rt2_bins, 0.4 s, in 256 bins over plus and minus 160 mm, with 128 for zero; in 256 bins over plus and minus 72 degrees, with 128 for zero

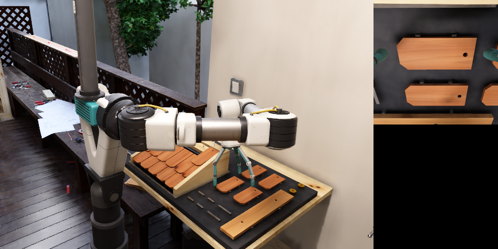R 474 -207 77, 0 -26 -97, 87 -48 13, 160, tips 0 -86 200, 75 43 200, -75 43 199. Base. Camera -374 -882 764, 60 70 -39, 77 -64 3

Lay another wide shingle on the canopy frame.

0 129 123 112 128 128 128 22 128 128 128 128 128 128 128 128 128 128 128 128
